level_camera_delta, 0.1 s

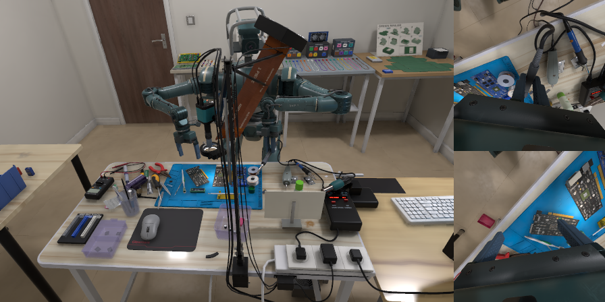R -225 701 1064, 11 98 -19, 80 -20 -57, 110. L 163 664 1016, 6 96 -26, 78 -20 -59, 16. Base. Camera 771, -3 54 84, 100 6 0

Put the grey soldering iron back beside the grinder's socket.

R500500500 L516513499496472519484 B500500500
